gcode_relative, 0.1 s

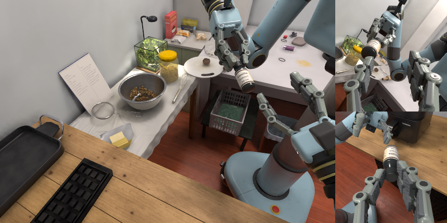R 396 -56 422, 15 88 -45, 99 -17 -1, 20. L 378 60 423, -9 -98 17, -82 17 55, 54. Camera 667 271 670, -18 -68 -71, -95 31 -5

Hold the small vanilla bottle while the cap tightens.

T1 G91 G1 X-9.7 Y2.1 Z5.2 A0.6 B-0.4 C0.7 S0.0
